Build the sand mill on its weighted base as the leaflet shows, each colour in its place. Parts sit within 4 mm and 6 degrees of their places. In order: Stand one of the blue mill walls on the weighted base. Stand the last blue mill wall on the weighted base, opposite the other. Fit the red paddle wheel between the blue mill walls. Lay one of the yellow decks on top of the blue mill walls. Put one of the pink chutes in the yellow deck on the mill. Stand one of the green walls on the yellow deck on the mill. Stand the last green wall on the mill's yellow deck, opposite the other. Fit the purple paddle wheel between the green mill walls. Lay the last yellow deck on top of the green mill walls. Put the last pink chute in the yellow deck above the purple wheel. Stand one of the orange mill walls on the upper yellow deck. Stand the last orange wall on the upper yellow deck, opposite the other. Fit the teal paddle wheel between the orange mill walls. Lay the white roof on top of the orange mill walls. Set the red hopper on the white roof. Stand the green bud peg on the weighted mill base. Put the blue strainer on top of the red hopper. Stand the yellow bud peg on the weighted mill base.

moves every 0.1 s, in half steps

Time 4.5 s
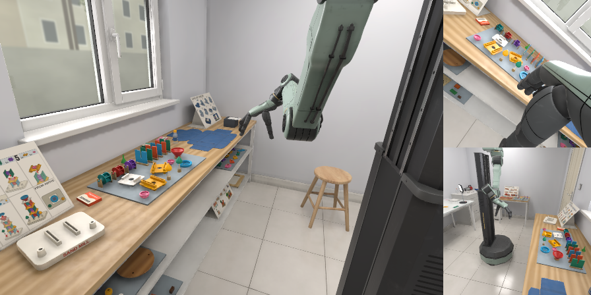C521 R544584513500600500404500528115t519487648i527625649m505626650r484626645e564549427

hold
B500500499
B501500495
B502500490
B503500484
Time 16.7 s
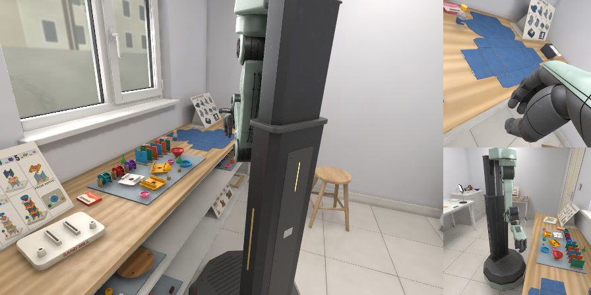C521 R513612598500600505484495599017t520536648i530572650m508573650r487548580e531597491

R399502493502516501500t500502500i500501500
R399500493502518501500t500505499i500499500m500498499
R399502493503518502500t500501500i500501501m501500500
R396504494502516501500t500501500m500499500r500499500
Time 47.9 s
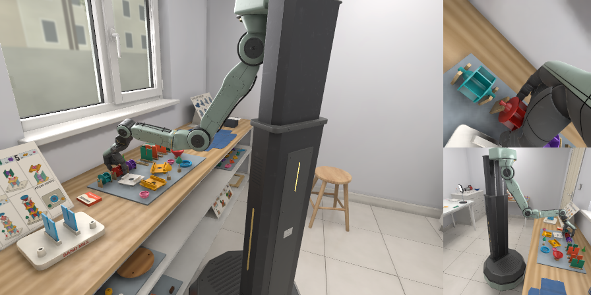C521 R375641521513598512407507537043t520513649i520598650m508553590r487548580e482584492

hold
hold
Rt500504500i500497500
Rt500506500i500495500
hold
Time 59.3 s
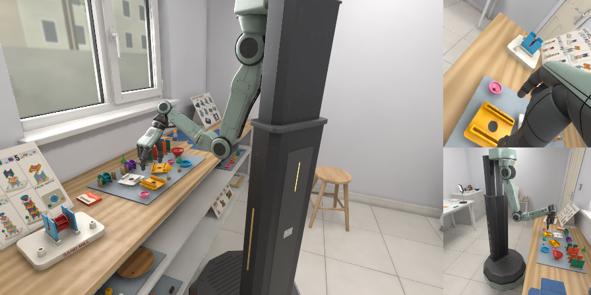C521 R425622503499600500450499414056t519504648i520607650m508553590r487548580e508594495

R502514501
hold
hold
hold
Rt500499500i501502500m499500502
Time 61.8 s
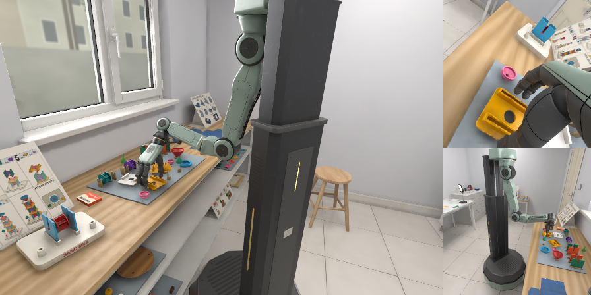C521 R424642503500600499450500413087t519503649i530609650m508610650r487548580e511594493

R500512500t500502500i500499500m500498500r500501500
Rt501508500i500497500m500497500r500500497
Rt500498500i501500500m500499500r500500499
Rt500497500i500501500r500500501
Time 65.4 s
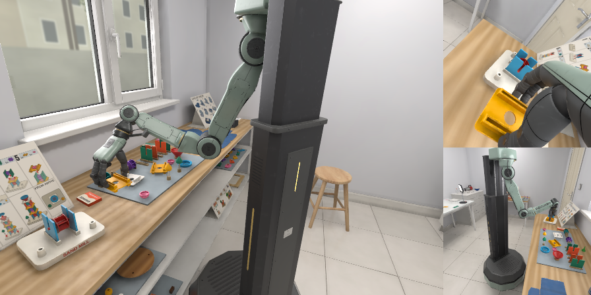C521 R399618455501600501447501415069t519508649i531595650m508598650r487551568e491589483

R449482409499502502500
R449482409499502502500
R450484408499502502500
R450484408
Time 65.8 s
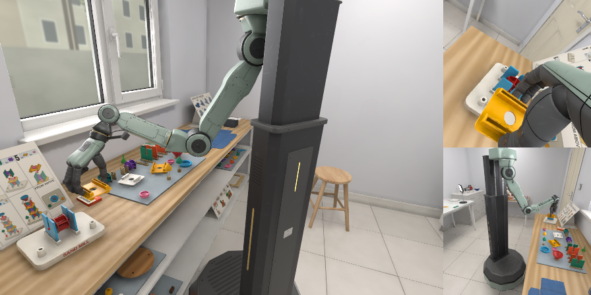C521 R387614434501600501446501416069t519508649i531595650m508598650r487551568e480583475

R450486408499502502500
R450488412
R457496423
R466502440
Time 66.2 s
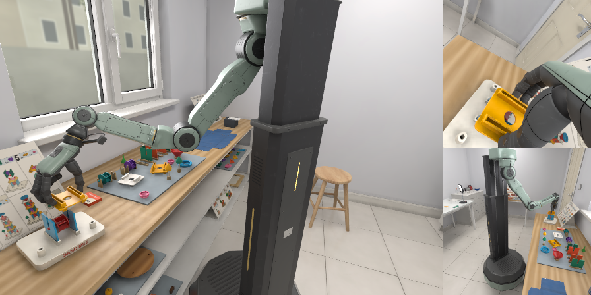C521 R377612415501600501446502416069t519508649i531595650m508598650r487551568e469574466

R479514464t502513500
R491520488
R498516499
hold
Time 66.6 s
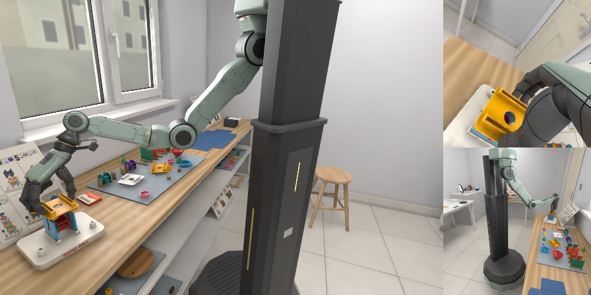C521 R374615410501600501445501416069t520508649i531595650m508598650r487551568e467572463

hold
R500498500499500502500
hold
R500500500
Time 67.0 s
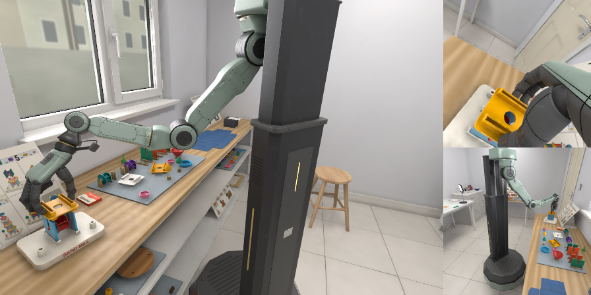C521 R374615410500600500445500416069t520508649i531595650m508598650r487551568e468572463

R498500499
R496502495498498499500
R496504495
R498508499
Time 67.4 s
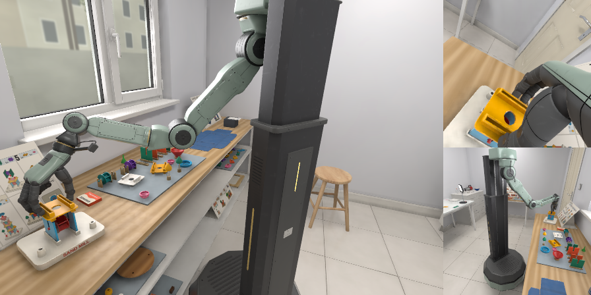C521 R373616409501600499446500416069t520508649i531595650m508598650r487551568e467571463

R500510500
R502512501
R502516501
R502520501
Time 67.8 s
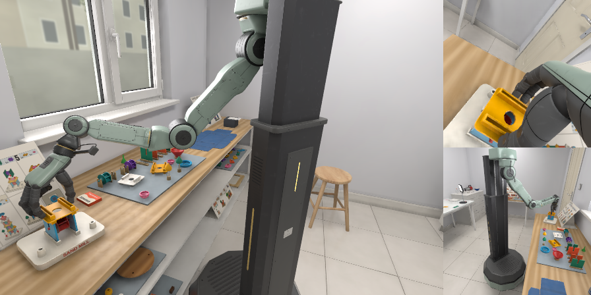C521 R374619409501600499446500416069t520508649i531595650m508598650r487551568e467572463

R500514500
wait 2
R500500500t501510500i499495500m499495499
Rt500503500i500498500m500498500
R500498500t500499500i500501500m500501500
hold
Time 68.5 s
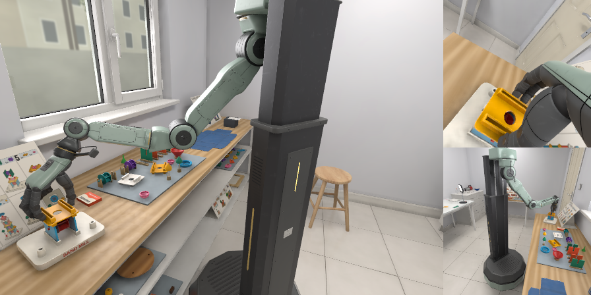C521 R374620409501600499446500416071t520507649i531596650m508598650r487551568e467572463

Rt500499500i500501500m500501500
R500496500t500499500i500501500m500502500
R500482500t500496500i500503500m500504500
R501468503t500496500i500504500m500504500
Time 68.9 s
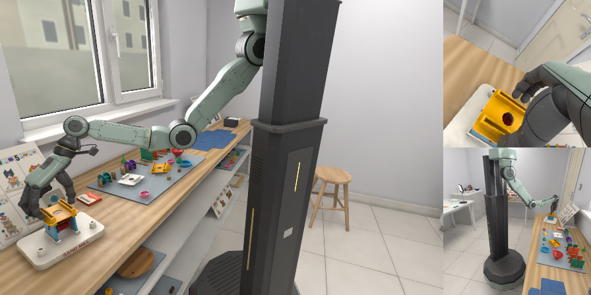C521 R373618409500600499446499416076t520504649i531598650m508601650r487551568e467572463

R504466509i500504500m500504500r500499502
R508472521t500499500i500506500m500504500r500498506
R518482548500504500500t500501500i500506500r500499506
R528492575500510500500t500502500m500502500r500499507
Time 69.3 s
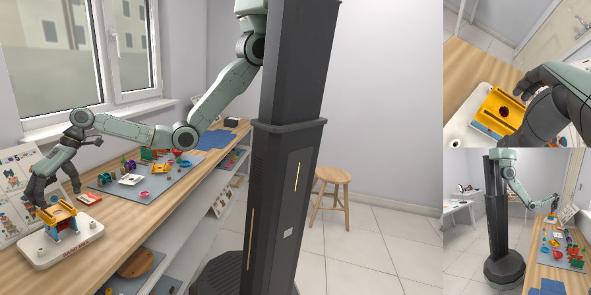C521 R376612417500600499444499417083t520503649i531605650m508606650r487550573e469574466

R535500593500518500500t500503500r500499506
R537502601501526498500r500499505
R539504602499530497500
R539506602501532498500
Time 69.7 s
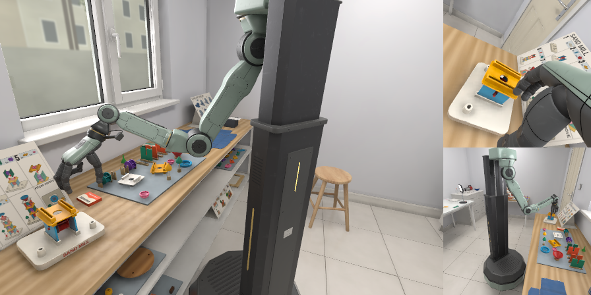C521 R385613439499600498429498430081t520505649i531606650m508606650r487549579e481584475

R539508602501534498500r500500501
R537508601501536498500
R537508601501536498500
R537508599501538498500
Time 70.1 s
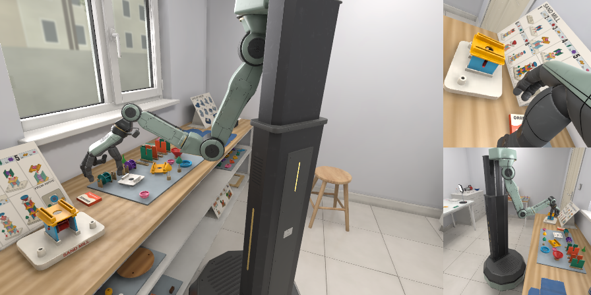C521 R393614461499600498412498452081t520505649i531606650m508606650r487549580e495590482

R535508593504538498500
R534508592504538498500
R534508592501538498500
R535510590501538498500
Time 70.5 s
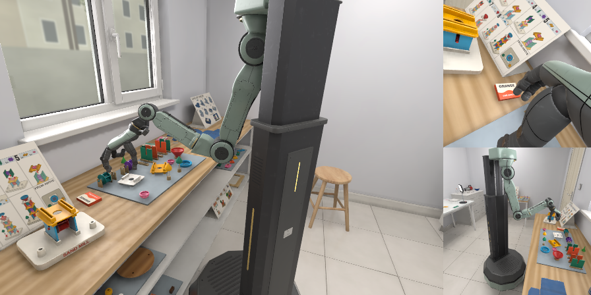C521 R401616481500600498402499479081t520505649i531606650m508606650r487549580e506594485

R533510589503538499500
R531508588503538499500
R533508589503536499500
R533510589503536499500
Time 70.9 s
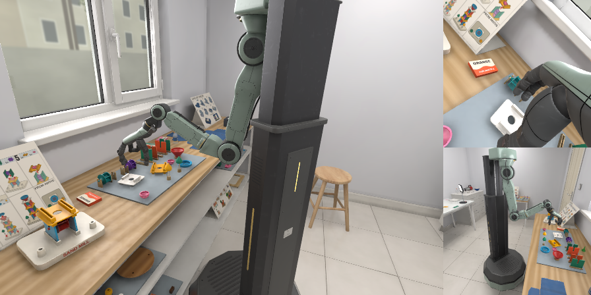C521 R408618501499600499400499507081t520505649i531606650m508606650r487549580e514596487

R534512592501538498500
R534510592501538498500
R534510595503538499500
R535512598503538499500
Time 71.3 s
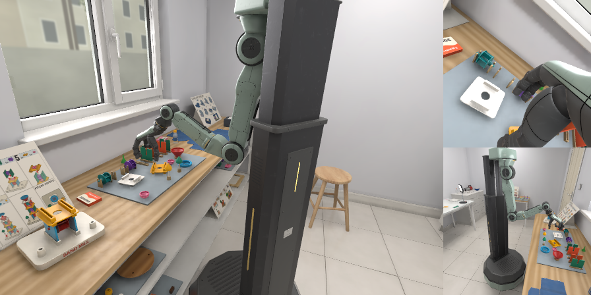C521 R416620521500600499406500535081t520505649i531606650m508606650r487549580e519596487

R537514599503538499500
R537516601503536499500
R539518602501534498500
R537518601501534498500
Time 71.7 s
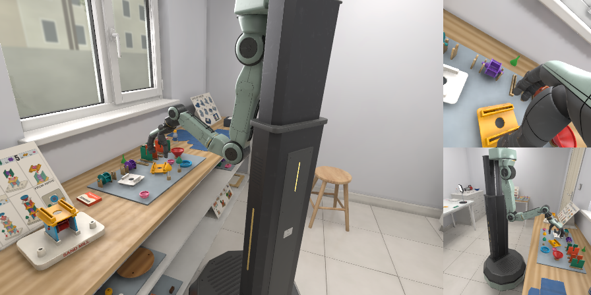C521 R424623543500600499419501559081t520505649i531606650m508606650r487549580e521596489

R536522600503532499500
R535528598503526499500
R532534587503518499500
R526540569503512499500
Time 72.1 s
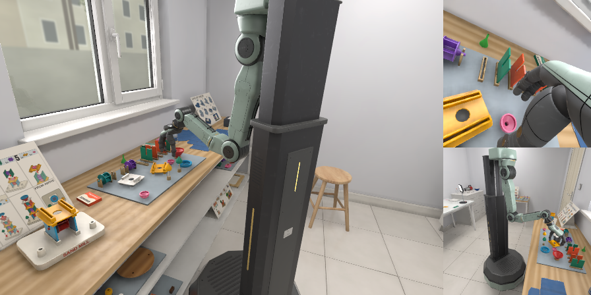C521 R431630563500600499430501572081t520506649i531606650m508606650r487549580e520596492

R514542539
R503536514
R501522503
hold
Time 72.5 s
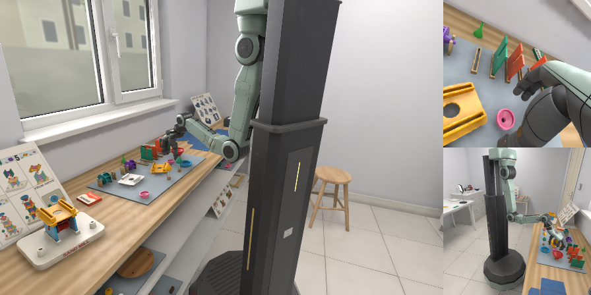C521 R433636567500600500431500573081t520506649i531606650m508606650r487549580e520596493

hold
hold
R498504499t500502500i500497500m500497500
R498508499t500505500i500494500m500493500
R500508500t500508500i500491500m500490500
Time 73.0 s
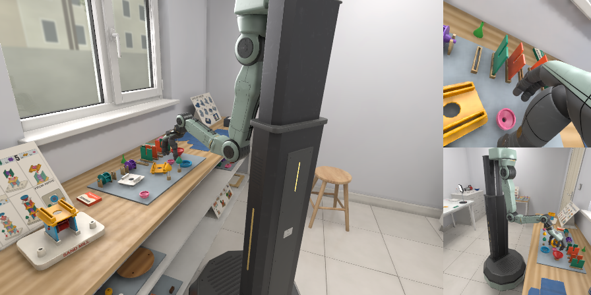C521 R433637567500600500431500573076t520507649i531603650m508603650r487549580e520596493

R499506502t500510500i500490500m500490500
R499506502t500510500i500495500m500495500
R500508500t500502500i500496500m500496500
R500516500t500502500
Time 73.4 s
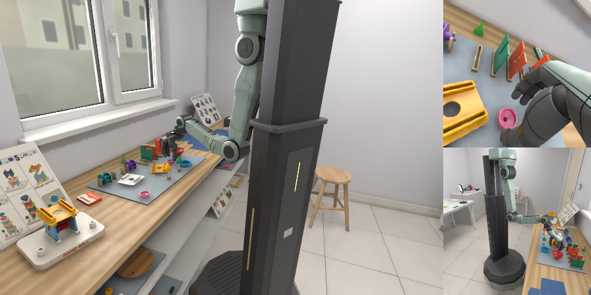C521 R432638567500600500431500573057t520518649i531594650m508594650r487549580e521596492

R500524500
R502528501t500506499i500497499m500497499r500500498
R502524501t500502500i500499500m500501500r500499500
R501516498m500501500
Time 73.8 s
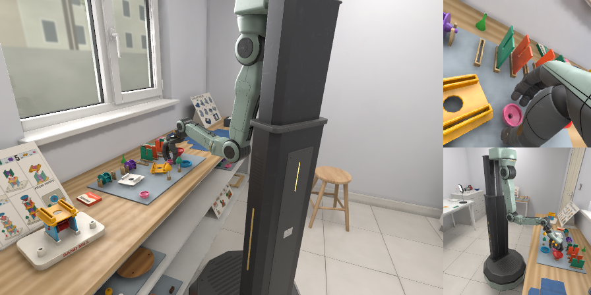C521 R433644567500600500431500573051t520520649i531591650m508591649r487548579e521596492

Ri500501500r500500501
R500500500
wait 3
Rt500504499i500497500m500497500
Rt500506499i500495500m500495500
